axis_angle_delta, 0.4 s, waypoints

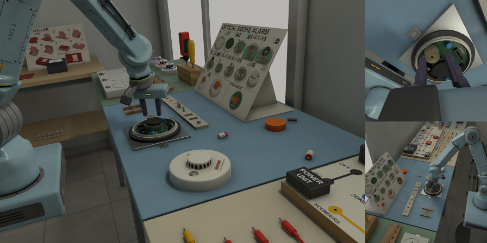R 468 57 58, 6 11 -99, 86 -51 0, 34. Base. Camera 302 -836 384, 28 88 -38, 94 -33 -9

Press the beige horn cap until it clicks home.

position: 1.5 -0.8 -0.5; rotation: -0.87 0.47 -0.11 7.0
base: 0.0 0.0 0.0
